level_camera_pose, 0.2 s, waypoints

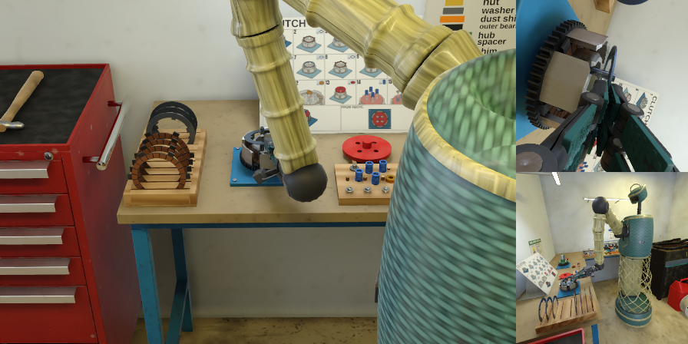R 22 796 1398, -22 18 96, -5 -98 18, 2. Base. Camera 895, -1 53 85, 100 3 0
R506699599478518596495402518002 B500500500

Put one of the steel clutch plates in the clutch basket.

R506700599478518596496402518017
